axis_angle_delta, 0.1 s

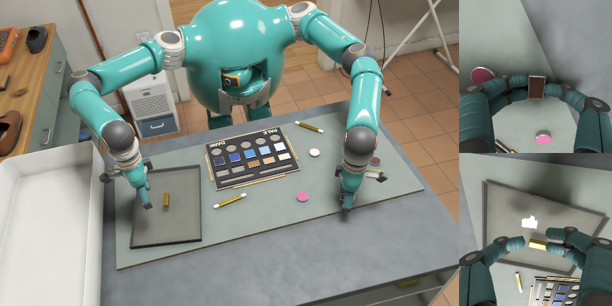R 554 -383 86, 0 0 -100, -99 -16 0, 27, tips 0 -23 129, 12 21 130, -12 22 130. L 669 151 9, 0 0 -100, 87 -49 0, 20, tips 0 20 129, 12 -17 131, -12 -17 131. Base. Camera 1187 -213 877, -67 8 -74, 22 97 -10

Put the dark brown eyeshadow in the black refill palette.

right position: 0.1 0.0 0.0; rotation: -0.81 0.13 -0.57 0.1; thumb: 0.0 0.1 0.0; index: 0.0 -0.1 0.0; middle: 0.0 0.0 0.0
left position: 0.0 0.0 -0.4; rotation: 0.11 0.98 -0.16 0.1; gripper: 1.7; thumb: 0.0 -0.1 -0.2; index: 0.0 0.2 -0.1; middle: 0.0 0.2 -0.1
base: 0.0 0.0 0.0
